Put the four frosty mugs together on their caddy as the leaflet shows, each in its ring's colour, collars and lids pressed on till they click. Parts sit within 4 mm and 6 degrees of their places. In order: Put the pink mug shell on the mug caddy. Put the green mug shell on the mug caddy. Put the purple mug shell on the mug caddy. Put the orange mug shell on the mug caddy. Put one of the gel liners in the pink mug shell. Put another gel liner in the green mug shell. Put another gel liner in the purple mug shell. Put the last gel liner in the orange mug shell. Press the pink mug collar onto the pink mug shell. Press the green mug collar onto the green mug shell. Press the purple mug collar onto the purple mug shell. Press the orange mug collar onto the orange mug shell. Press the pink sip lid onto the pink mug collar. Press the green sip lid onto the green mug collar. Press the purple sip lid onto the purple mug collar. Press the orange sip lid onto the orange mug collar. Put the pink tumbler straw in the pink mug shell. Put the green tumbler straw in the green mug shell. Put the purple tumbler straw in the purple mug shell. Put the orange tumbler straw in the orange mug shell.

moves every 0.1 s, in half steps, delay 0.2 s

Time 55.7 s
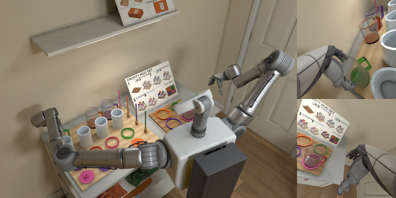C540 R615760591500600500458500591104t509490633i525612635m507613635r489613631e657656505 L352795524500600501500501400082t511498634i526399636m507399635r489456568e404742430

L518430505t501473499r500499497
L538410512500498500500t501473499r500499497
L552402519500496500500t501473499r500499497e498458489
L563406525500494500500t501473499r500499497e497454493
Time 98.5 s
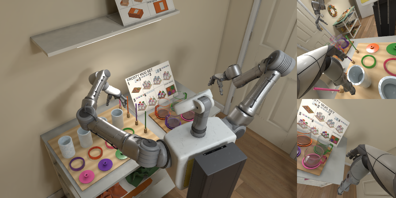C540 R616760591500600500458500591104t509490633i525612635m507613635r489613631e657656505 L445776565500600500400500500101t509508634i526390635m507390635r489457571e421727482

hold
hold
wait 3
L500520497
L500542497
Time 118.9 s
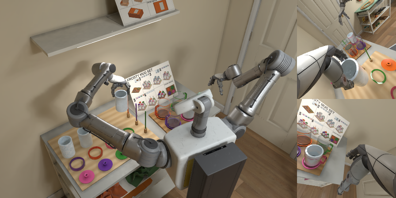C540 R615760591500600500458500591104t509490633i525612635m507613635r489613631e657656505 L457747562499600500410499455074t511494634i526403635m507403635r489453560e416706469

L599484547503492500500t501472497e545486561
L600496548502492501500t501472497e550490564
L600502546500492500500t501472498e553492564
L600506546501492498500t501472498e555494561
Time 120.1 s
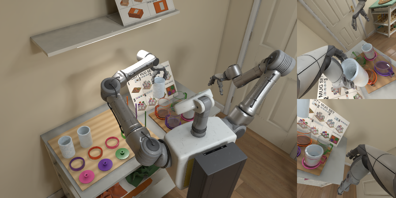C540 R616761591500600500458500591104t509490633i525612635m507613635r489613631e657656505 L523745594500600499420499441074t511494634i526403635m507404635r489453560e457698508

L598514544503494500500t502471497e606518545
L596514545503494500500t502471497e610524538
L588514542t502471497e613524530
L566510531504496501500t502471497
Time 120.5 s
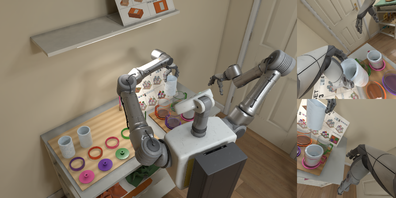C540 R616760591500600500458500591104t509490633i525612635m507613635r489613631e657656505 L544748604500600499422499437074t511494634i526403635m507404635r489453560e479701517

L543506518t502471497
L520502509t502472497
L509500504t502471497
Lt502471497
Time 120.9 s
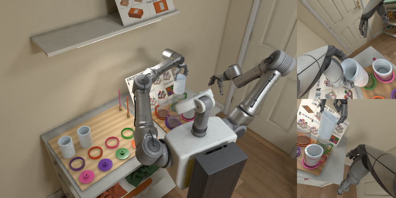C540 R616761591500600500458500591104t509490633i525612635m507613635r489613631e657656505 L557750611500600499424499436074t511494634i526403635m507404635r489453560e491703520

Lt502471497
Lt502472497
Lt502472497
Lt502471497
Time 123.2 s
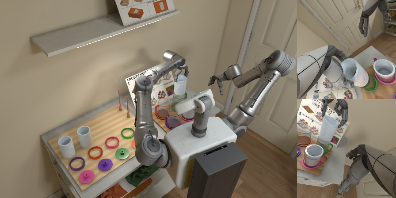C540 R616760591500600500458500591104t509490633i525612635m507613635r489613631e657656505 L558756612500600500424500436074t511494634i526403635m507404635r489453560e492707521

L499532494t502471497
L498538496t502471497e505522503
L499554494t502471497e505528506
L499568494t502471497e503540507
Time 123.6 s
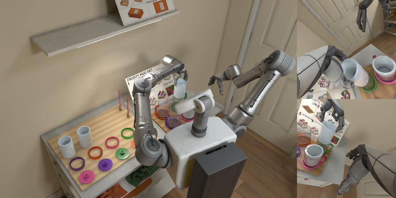C540 R616760591500600500458500591104t509490633i525612635m507613635r489613631e657656505 L557764612500600501424501435074t511494634i526403635m507404635r489453560e490711521

L499576494t502471497e504544505
L500570497t502471497
L500560497t502471497
L499544494t502471497
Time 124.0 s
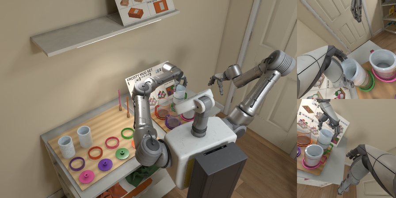C540 R616761591500600500458500591104t509490633i525612635m507613635r489613631e657656505 L557778612500600500424501435074t511494634i526403635m507404635r489453560e490716522

L499532494t502471497
L499520494t502471497
L498508496t502471497
Lt502471497
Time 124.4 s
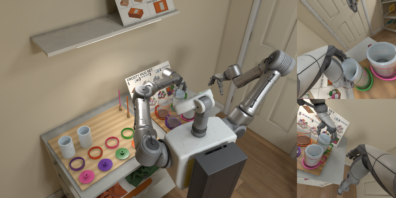C540 R616760591500600500458500591104t509490633i525612635m507613635r489613631e657656505 L557788612500600501424501435074t511494634i526403635m507404635r489453560e490724523

Lt502471497
Lt502471497
L501498496t501484499i499508500m500508499
Lt500499500i500501500m500501500
Lt500501500i500499500m500499500
hold
L498498496t500499500i500499500m500499500
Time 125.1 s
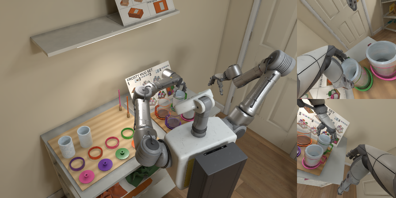C540 R616760591500600500458500591104t509490633i525612635m507613635r489613631e657656505 L557788612501600501424501435077t511496633i526403635m507403635r489453560e490724523

Lt500499500i500499500m500499500
Lt499503500i500495500m500495500
Lt499508500i500492500m500492500r500502505
Lt499506500i500494500m500494500r500503507
Lt500503500i499499500m500498500r500503507
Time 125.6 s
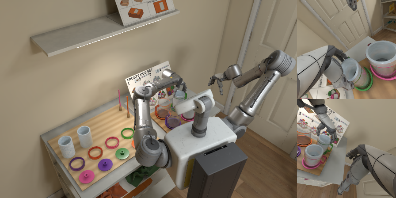C540 R616760591500600500458500591104t509490633i525612635m507613635r489613631e657656505 L557788612500600501424501435083t511498634i526399635m507399635r489453560e490724523

L499486494t500499500r500501506
L493464493
L480448486t500502500i500497500m500497500r500500503
L461446475t499505500i500496500m500495500e456462493
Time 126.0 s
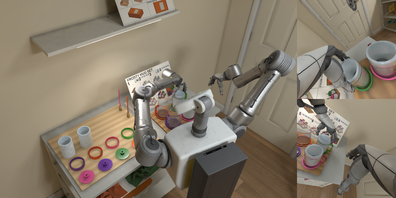C540 R616760591500600500458500591104t509490633i525612635m507613635r489613631e657656505 L557787612500600501424501435091t510503633i525396635m507395635r489456569e489722522

L442456464i500496500m500495500e433460485
L420466454500502500500i500497500e411466477
L407476447498504499500e401476467
L403480444
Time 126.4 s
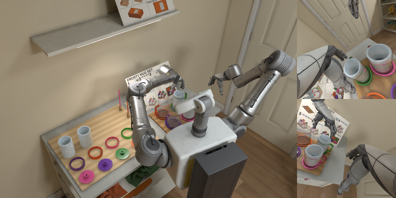C540 R616760591500600500458500591104t509490633i525612635m507613635r489613631e657656505 L550777608500600501424501435099t509507633i525392635m507391635r489456571e479715520

L403482444497502500500
L404482445497504500500
L405482443e420490451
L404484442497504500500e423488446
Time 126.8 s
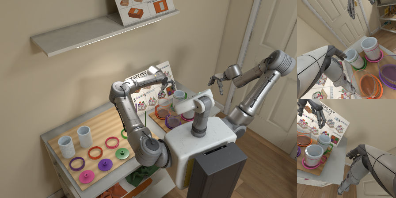C540 R616760591500600500458500591104t509490633i525612635m507613635r489613631e657656505 L531773597501600502423501437101t509508633i525390635m507390635r489456571e457710512

L403482444e427492444
L403482444497504500500e431496442
L403484444e435500440
L403488444497504500500e439504438
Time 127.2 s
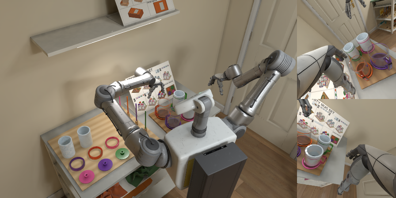C540 R616760591500600500458500591104t509490633i525612635m507613635r489613631e657656505 L511770586500600501421501439101t509508633i525390635m507390635r489456571e440707499

L403492444497504500500e444504437
L403494444497504500500e448504434
L403498444497504500500
L403498444
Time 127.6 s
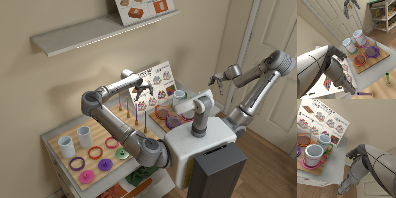C540 R616760591500600500458500591104t509490633i525612635m507613635r489613631e657656505 L491767575500600501419501441101t509508633i525390635m507390635r489456571e426706485

L401500446498504499500
L403502444e464512433
L401506443499504502500e470506435
L403508444499504502500e474510440
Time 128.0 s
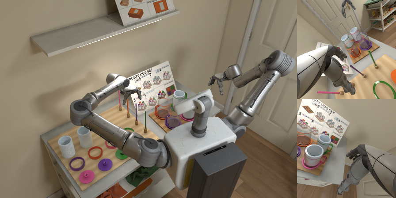C540 R616760591500600500458500591104t509490633i525612635m507613635r489613631e657656505 L468767562501600501418501443101t509508633i525390635m507390635r489456571e414709466

L404512445497504500500e477514445
L404514445497504500500e482508446
L404514445e484510450
L403514444500504500500e486512451
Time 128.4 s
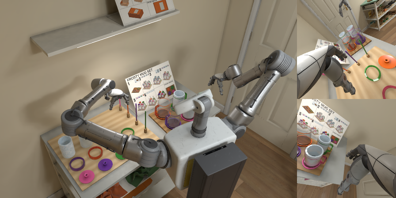C540 R616760591500600500458500591104t509490633i525612635m507613635r489613631e657656505 L448769551500600500416500445101t509508633i525390635m507390635r489456571e408710452

L403514444e488512458
L404514445497502500500e492508463
L406514446497502500500e493508471
L407512447e495508472
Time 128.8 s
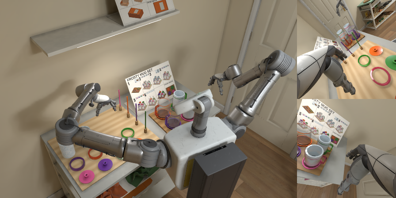C540 R615760591500600500458500591104t509490633i525612635m507613635r489613631e657656505 L427772539500600501415501447101t509508633i525390635m507390635r489456571e406712441

L409512446499502502500e496510475
L412512448499504502500e497510483
L423510456e497510493
L446506469e498508499
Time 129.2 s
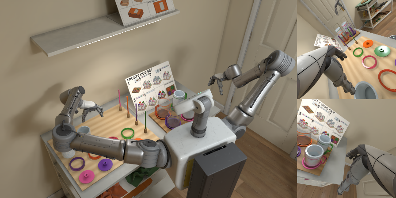C540 R615760591500600500458500591104t509490633i525612635m507613635r489613631e657656505 L407775528500600500414500449101t509508633i525390635m507390635r489456571e405714434

L468504480e499506502
L484502489e500502503
L495500494
L500498497
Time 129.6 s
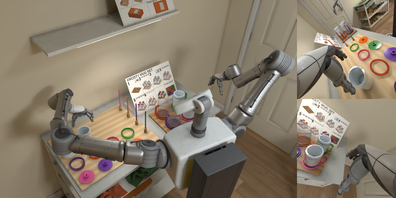C540 R615760591500600500458500591104t509490633i525612635m507613635r489613631e657656505 L397776523500600500414501450101t509508633i525390635m507390635r489456571e404714433

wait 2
L501498498
hold
L503498500
L504498501
hold
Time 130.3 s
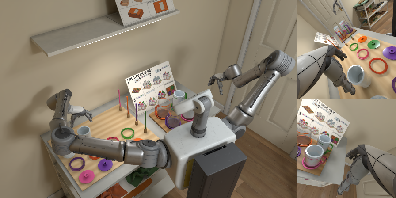C540 R615760591500600500458500591104t509490633i525612635m507613635r489613631e657656505 L396777522500600500414500450101t509508633i525390635m507390635r489456571e404714433

hold
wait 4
L503520500
L503542500
L501556498
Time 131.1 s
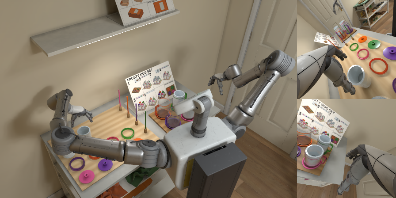C540 R615760591500600500458500591104t509490633i525612635m507613635r489613631e657656505 L396777522500600500414500450101t509508633i525390635m507390635r489456571e404715433

L501554498
L501544498
L501530498
L501524498
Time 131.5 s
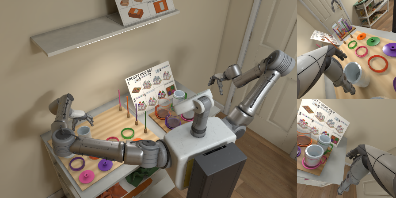C540 R615760591500600500458500591104t509490633i525612635m507613635r489613631e657656505 L396787522500600500414500450101t509508633i525390635m507390635r489456571e404719434

L503520500
L504512498
L502504497
hold
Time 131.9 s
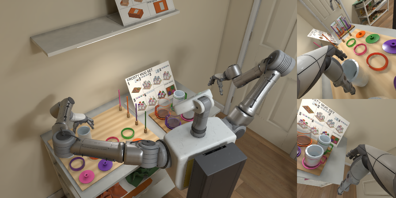C540 R615760591500600500458500591104t509490633i525612635m507613635r489613631e657656505 L396793523500600500414500449101t509508633i525390635m507390635r489456571e404722435

hold
Lt500497500i500502500m500502500
Lt501494500i500506500m500506500
Lt501491500i500509500m500509500
Lt502490500i500510500m500510500
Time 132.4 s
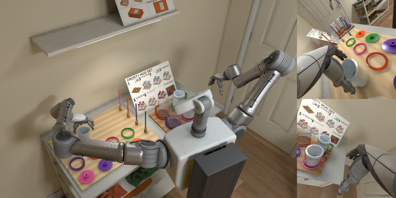C540 R615760591500600500458500591104t509490633i525612635m507613635r489613631e657656505 L396794522500600500414500450098t509506634i525391635m507391635r489456571e404722435

Lt502490500i500510500m500511500
Lt501494500i500510500m500511500
Lt500495500i500501500m500502500
Lt501483501i500504501m500504500r500500498
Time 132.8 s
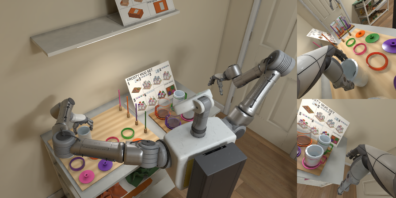C540 R615760591500600500458500591104t509490633i525612635m507613635r489613631e657656505 L396794522500600500414500450078t511496634i525402635m507402635r489456571e404722435

Lt502472499i499508501m500508499r500500497
Lt502470498i499512500m500512499r500500497
L503498500t501472498i499514500m500514499r500500497
Lt501473498r500500497
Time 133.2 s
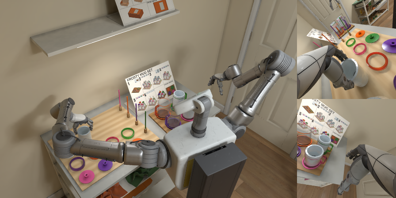C540 R615760591500600500458500591104t509490633i525612635m507613635r489613631e657656505 L396794522500600500414500450075t511494634i526402636m507402635r489456568e404722435

Lt501473497r500500497
Lt501472497r500500497
Lt501472497m499513498r500499497
L503494500t501473498r500499497
L507474500t501473498r500499497e501484506
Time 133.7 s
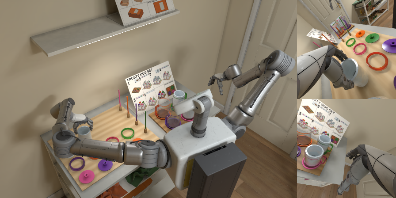C540 R615760591500600500458500591104t509490633i525612635m507613635r489613631e657656505 L396794522500600500414500450075t511494634i526403636m507402636r489456564e404722435

L515450503t501473498r500499498
L536432508t501472498
L560428512t501472498r500498499
L580432522t501472498
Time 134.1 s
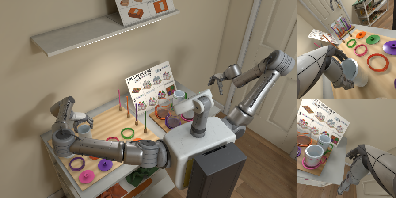C540 R615760591500600500458500591104t509490633i525612635m507613635r489613631e657656505 L398789523500600500414500450075t511494634i526403636m506403635r489455561e404719435

L591440527t501472498
L597446526t501473498m500513499e505474513
L597446526t501473498e506474516
L597446526t501473498i498514500e507476522
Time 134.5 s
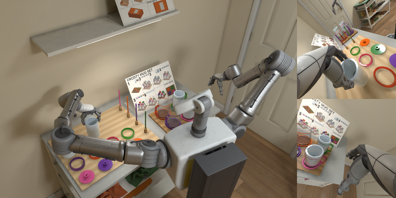C540 R615760591500600500458500591104t509490633i525612635m507613635r489613631e657656505 L415774528499600500414499450075t511494634i526403636m506403635r489453560e405712434

L595446525t501473497
L597446526t501473497
L597446526t501473497
L597446526t501473498
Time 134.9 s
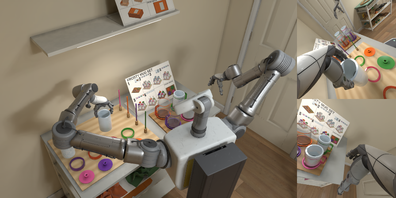C540 R615760591500600500458500591104t509490633i525612635m507613635r489613631e657656505 L435764534499600500414499449075t511494634i526403636m506402635r489453560e406707439

L597446526t501473498e513476544
L596446523t501473498e517472549
L596446523t501473498e520470551
L597446526t501473498e524470556
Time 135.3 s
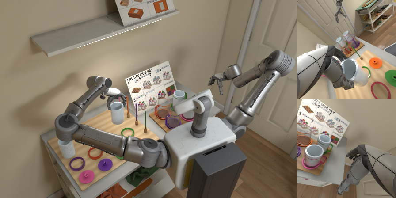C540 R615760591500600500458500591104t509490633i525612635m507613635r489613631e657656505 L456753540499600499414499449075t511494634i526403636m506402635r489453560e409701447

L597448526t501473498
L599458526t501473498
L601468527t501473498m501513499
L604480529t500473498e538480568
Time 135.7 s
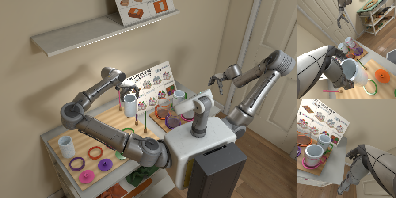C540 R616760591500600500458500591104t509490633i525612635m507613635r489613631e657656505 L476742546499600499414499449075t511494634i526403636m506403635r489453560e415695460

L607490529t500473497m501513498e544480570
L608500527t500473497e547484569
L605508527t500473497e550490572
L603516528t500473498e553494571
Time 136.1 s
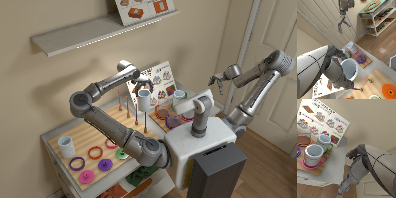C540 R616760591500600500458500591104t509490633i525612635m507613635r489613631e657656505 L499739553499600499414499450075t511494634i526403636m507402635r489453560e424691475

L601524527t500473498e557498569
L601526527t500473498e561500567
L601528527t500472498e565504568
L598528527t500472498e567506564
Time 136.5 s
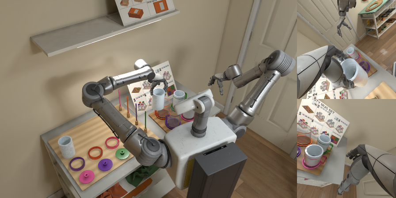C540 R616761591500600500458500591104t509490633i525612635m507613635r489613631e657656505 L518742558499600499414499450075t511494634i526403636m507403635r489453560e433689486

L590526524t500472498e566508556
L568520518t500472498e552508541
L544512511t500472498e535506527
L522504503t500472498e519506515
